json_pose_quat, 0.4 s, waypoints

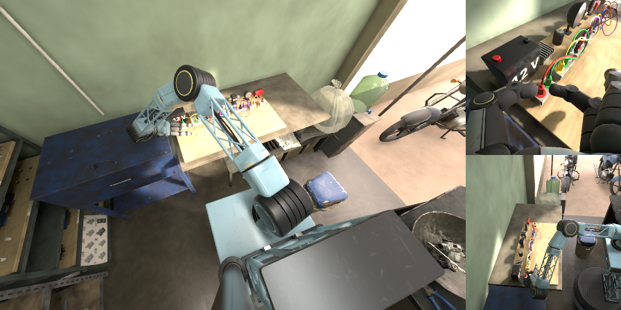R 798 288 81, 52 -69 -50, -78 -62 5, 17, tips 0 -21 157, 30 112 167, 0 19 160, -30 110 168. Camera 5 182 857, 48 -17 -86, -33 -94 0
{"arm": {"position": [0.798, 0.288, 0.081], "rotation": [0.236, 0.786, -0.366, 0.438], "gripper": 0.017, "thumb": [0.000, -0.021, 0.157], "index": [0.030, 0.112, 0.167], "middle": [0.000, 0.019, 0.160], "ring": [-0.030, 0.110, 0.168]}}

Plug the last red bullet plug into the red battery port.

{"arm": {"position": [0.789, 0.269, 0.170], "rotation": [0.202, 0.839, -0.321, 0.390], "gripper": 0.020, "thumb": [0.000, -0.023, 0.158], "index": [0.030, 0.124, 0.158], "middle": [0.000, 0.020, 0.160], "ring": [-0.030, 0.124, 0.158]}}
